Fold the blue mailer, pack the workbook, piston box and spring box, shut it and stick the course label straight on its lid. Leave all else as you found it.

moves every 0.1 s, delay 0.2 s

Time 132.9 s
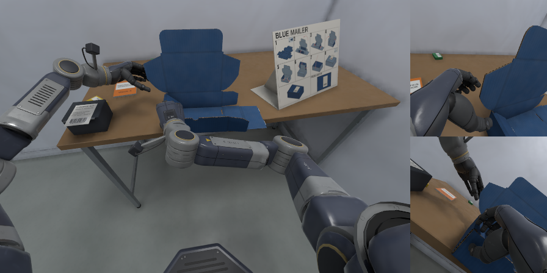C548 R468593353481580558472439574038t516526624i522584625m504574625r488571621l473573609e559593316 L452576388579560511502516401067t515494624i521412626m504412626r487411621l472410609e392565283 E492548

L505497483e490497488
L502498483e490498487
L502499485e491498487
L501500491e495498493
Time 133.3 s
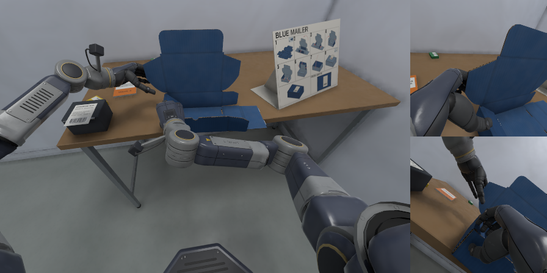C548 R468593353481580558472439574038t516526624i522584625m504574625r488571621l473573609e559593316 L454574380579560512502517401067t515494624i521412626m504412626r487411621l472410609e387562277 E492548

hold
L501500500499500500500i500501500
hold
hold
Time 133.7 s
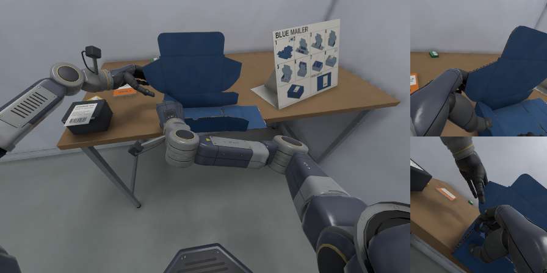C548 R468592353481580558472439574038t516526624i522584625m504574625r488571621l473573609e559593316 L454574379580560511502516401068t515494624i521411626m504412626r487411621l472410609e386561276 E492548

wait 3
L501500500i500502500
hold
hold
R502513503
R503515503
R503516504496501498500
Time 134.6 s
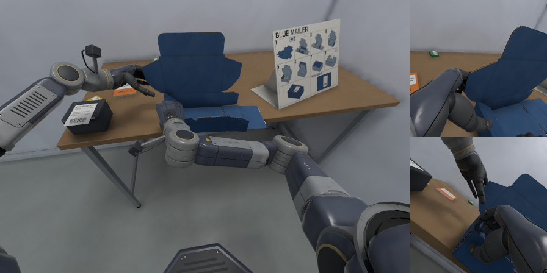C548 R468592353481580558472439574038t516526624i522584625m504574625r488571621l473573609e559593316 L455574379580560511502516401068t515495624i521412625m504412626r487411621l472410609e386561276 E492548

R503516504 L501500502i499502499
R503516504 L499501507
L496501513
L489501514500501500500i500499501
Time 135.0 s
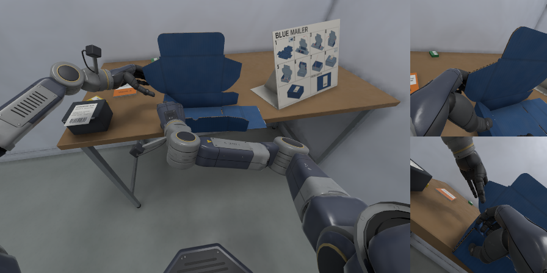C548 R468593353480579558472439574040t516526624i522586625m504574625r488571621l473573609e560594316 L455574379580560511502516401067t515495624i521413625m504412626r487411621l472410609e387561277 E492548

L481501511i501498501
L471502506
L466501501501500500500t500496500i501505500m500504500r501505500l500504500e496504494
L474499496504504503500i500504500m500505500l500505500
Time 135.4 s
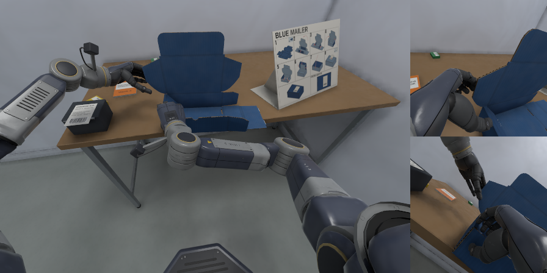C548 R468593353480579558472438574040t516526624i522586625m504574625r488571621l473573609e560594316 L446574384580560510501516401068t515495624i521412626m504412626r487411621l472410609e389565279 E492548

L487498492508509506500t500495500i500504500m500505500r500506500l500505500
L496498490510512507500t500496500i500504500m500505500r500504500l500503500
L499497490510513507500t500496500l500502500
L501497489510514507500t500493500i500504500m500503499
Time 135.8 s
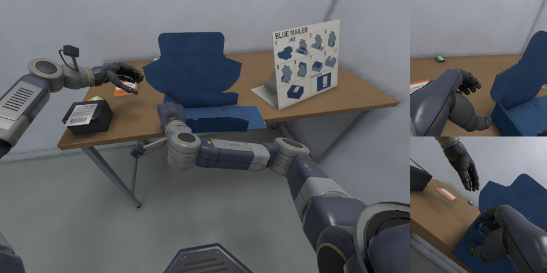C548 R468594353480579558472438574040t516526624i522586625m504574625r488571621l473573609e560594316 L438574382577563508491524403059t515490624i521416626m504417626r488417621l472415609e388567278 E492548

L503497488511514508500t500498500i500501500
L503498489511513508500
L504498490510513508500m500499500
L505499492510514508500e504496505
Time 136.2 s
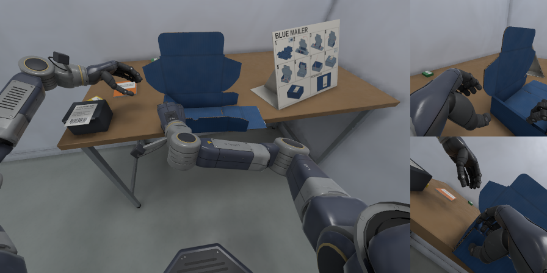C548 R468594353480579558472438574040t516526624i522586625m504574625r488571621l473573609e560594316 L438573376570571504468537413050t515485625i521420626m504420625r488419621l472417609e389568279 E492548

L506500493511514507500e504496505
L508502494511514505500
L510503495511514504500
L513506498511514503500
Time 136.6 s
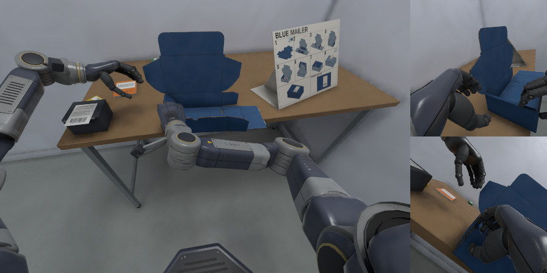C548 R468593353480579558472438574040t516526624i522586625m504574625r488571621l473573609e560594316 L441573372562578503444547432052t515486624i521420626m504419625r488419621l472417609e391568281 E492548

L515508500511514502500
L517508502511515502500
L518509503512515503500
L519509503512514503500
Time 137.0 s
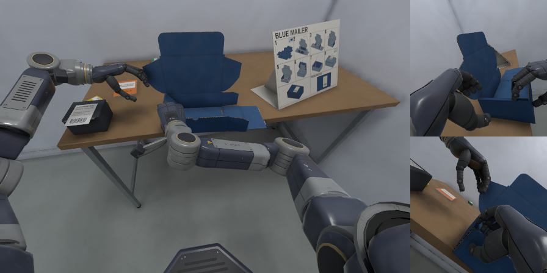C548 R468593353480579558472438574040t516526624i522587625m504574625r488571621l473573609e560594316 L446576371560580504431554452052t515486624i521420626m504419625r488419621l472417609e397570287 E492548

L518509502511514502500
L517509502511515502500
L516509503511514502500
L511506502507508502500
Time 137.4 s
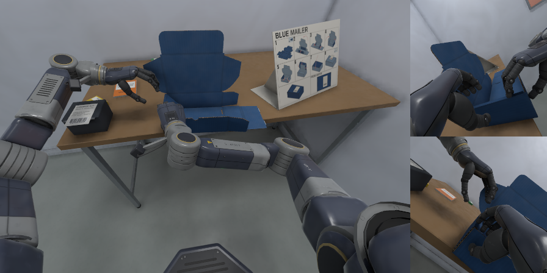C548 R468594353480579558472439574040t516526624i522587625m504574625r488571621l473573609e560594316 L453579372558581505421558479052t515486624i521420626m504419625r488419621l472417609e406569295 E492548

hold
hold
hold
L509509502499501502500t500498500i500503500m500503500r500503500l500502500
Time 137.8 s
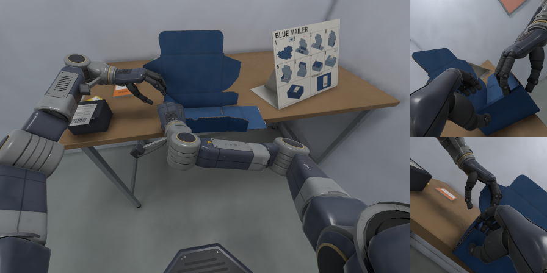C548 R468594353480579558472439574040t516526624i522587625m504574625r488571621l473573609e560594316 L457581373557582506418557492052t515486624i521420626m504419625r488419621l472417609e409568297 E492548

L517517502499503505500t500494500m500501500r500506500l500505500
L516518501499502507500t500497500i500503500m500503500r500503500l500504500e506498505
L511514501499501508500t500495500i500503500m500501500r500506500l500506500
L507512501500500510500t501487498i500508499m500505500
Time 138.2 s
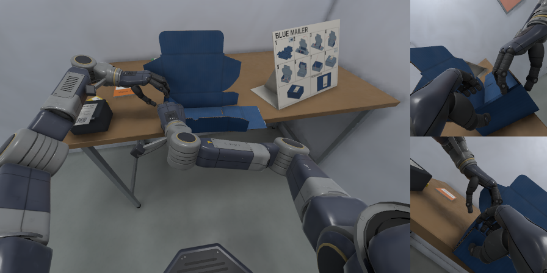C548 R468594353480579558472439574040t516526624i523587625m504574625r488571621l473573609e560594316 L461586373553585504415553494047t515483625i521422626m504421625r488423621l472421609e411568299 E492548

L506511500500500511500t500496500i500505500r500505500l500504500
L505510500499500513500t500499500i500504500m500505500
L505510501499500516500t500502500m500504500r500502500l500502500
L504511500499500517500t500497500i500502500m500501500
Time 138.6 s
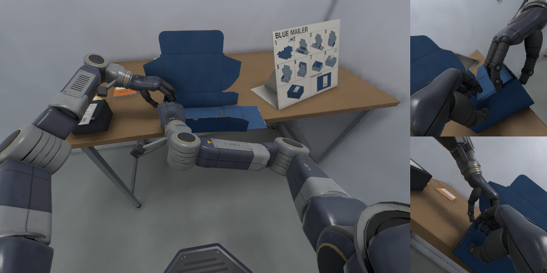C548 R468594353480579558472439574040t516526624i522587625m504574625r488571621l473573609e560594316 L464592373539592503408539493033t515475624i521428625m504426625r488428621l472426609e413566299 E492548

L503511500499500518500t500499500i500501500m500502500
L503512501499500518500t500497500i500503500m500501500r500505500l500505500
L503514501499500517500t500492498i500505499m500502499
L501513500499500511500t501483496i500510498m500504499e506493504
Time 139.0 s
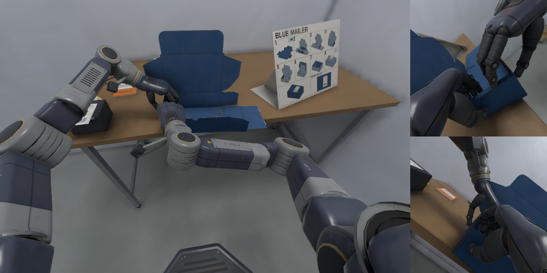C548 R468594353480579558472439574040t516526624i522587625m504574625r488571621l473573609e560594316 L464597373513599501401513493031t515475624i521430625m504428625r488429621l472427609e416561302 E492548

L500511500t502476491i499513496m500506498
L500507500t503476491i499511496m500506498
L500507500t503476491i499514496m500506499r500503500l500503500
L500507500i500515496m500506499r500504499
